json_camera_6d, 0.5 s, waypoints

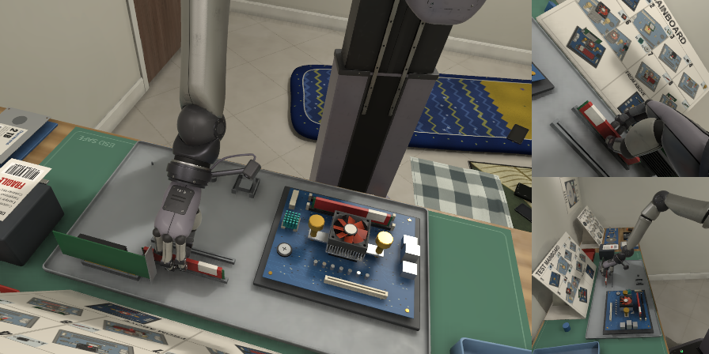R -126 122 595, -12 81 58, -25 54 -80, 11, tips 13 27 104, 20 51 105, 5 51 105, -8 34 56. Base. Camera 1361, 6 -69 -73
{"arm": {"position": [-0.126, 0.122, 0.595], "rotation": [0.961, 0.241, -0.139, -0.252, 0.542, -0.802], "gripper": 0.011, "thumb": [0.013, 0.027, 0.104], "index": [0.020, 0.051, 0.105], "middle": [0.005, 0.051, 0.105], "ring": [-0.008, 0.034, 0.056]}, "base": [0.000, 0.000, 0.000]}

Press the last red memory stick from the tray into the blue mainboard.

{"arm": {"position": [-0.125, 0.122, 0.595], "rotation": [0.963, 0.231, -0.139, -0.245, 0.539, -0.806], "gripper": 0.000, "thumb": [0.013, 0.035, 0.103], "index": [0.019, 0.046, 0.104], "middle": [0.005, 0.045, 0.104], "ring": [-0.008, 0.034, 0.054]}, "base": [0.000, 0.000, 0.000]}
